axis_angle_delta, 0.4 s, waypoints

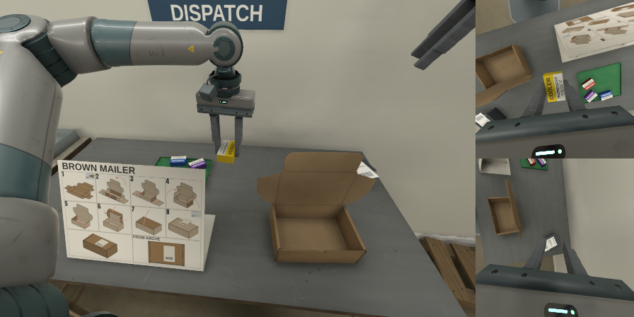R 783 -199 505, 23 31 -92, 97 0 25, 44. L 543 212 288, 1 1 -100, -16 99 1, 43. Base. Head 20 39. Camera 137 31 621, 73 27 -63, 35 -94 0

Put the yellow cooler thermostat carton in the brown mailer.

right position: 0.0 -0.1 0.0
left position: -6.2 -15.6 -4.4; rotation: -0.13 0.10 0.99 5.3; gripper: 3.9
base: 0.0 0.0 0.0
